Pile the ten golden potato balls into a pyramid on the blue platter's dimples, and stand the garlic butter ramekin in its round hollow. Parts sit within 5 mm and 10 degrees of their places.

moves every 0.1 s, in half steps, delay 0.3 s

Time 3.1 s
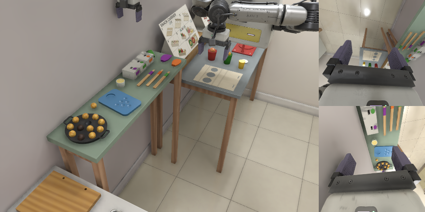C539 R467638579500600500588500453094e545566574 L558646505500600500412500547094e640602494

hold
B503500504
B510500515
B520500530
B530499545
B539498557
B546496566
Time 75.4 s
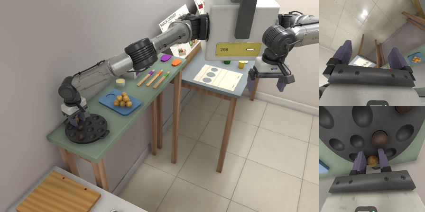C539 R414714477500600500441500419033e487631480 L594646446500600500400500499094e671602475

hold
hold
hold
R500500500500500500497
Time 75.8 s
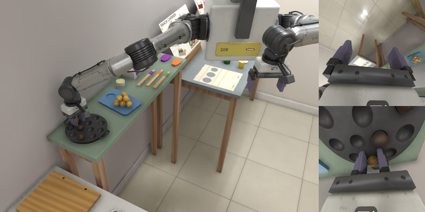C539 R414714477500600500441500419027e487631480 L594646446500600500400500499094e671602475

R500500500500500500496
hold
hold
R500490500
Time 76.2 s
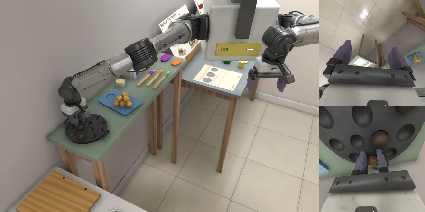C539 R414714477500600500441500419024e487631480 L594646446500600500400500499094e671602475

R500478500
R500464500
R502454501
R520456511
R538464525e531448492
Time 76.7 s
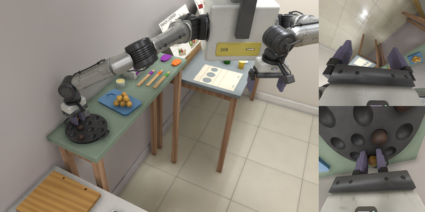C539 R414712477500600500441500419024e487630480 L594646446500600500400500499094e671602475

R560468540e544440488
R573468549e555438487
R583470554
R585474556
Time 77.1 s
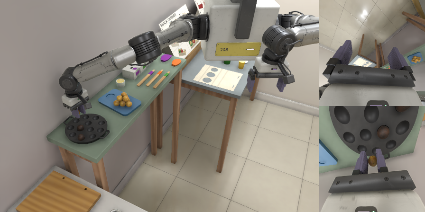C539 R419702481500600500441500419024e494618478 L594646446500600500400500499094e671602475

R585480556
R585486556e546452502
R586492558
R585498556
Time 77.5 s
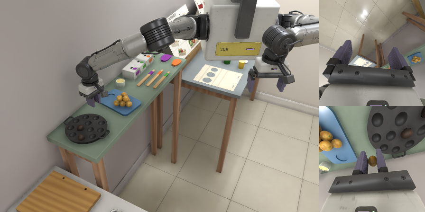C539 R436696492500600500441500419024e506607476 L594646446500600500400500499094e671602475

R578504551
R565508542
R545508529
R528508519
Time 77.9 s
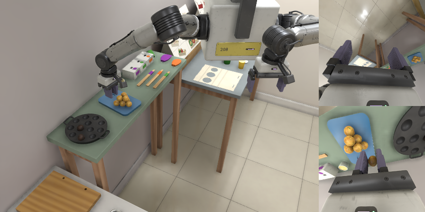C539 R454695504500600500441500419024e514599477 L594646446500600500400500499094e671602475

R513504509e497494505
hold
R500500500
hold
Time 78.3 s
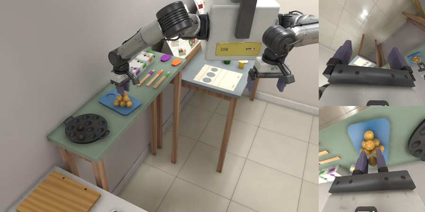C539 R463696510500600500441500419024e516597477 L594646446500600500400500499094e671602475

R500504500
R500516500
R500526500
R500522500
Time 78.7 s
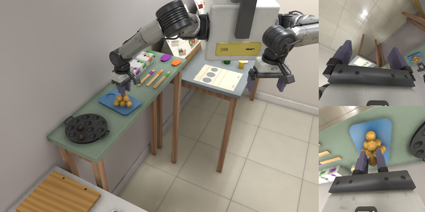C539 R463696510500600500441500419024e516597478 L594646446500600500400500499094e671602475

R500512500500500500513
R500506500
R500502500
hold
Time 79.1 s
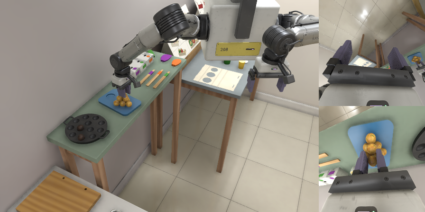C539 R463701510500600500441500419024e514600477 L594646446500600500400500499094e671602475

hold
hold
hold
hold
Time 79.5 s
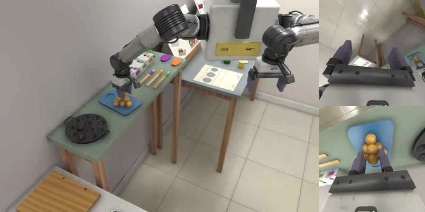C539 R463701510500600500441500419037e514600477 L594646446500600500400500499094e671602475

R500490500
R500480500
R500470500
R499464502500500500520
R494468522
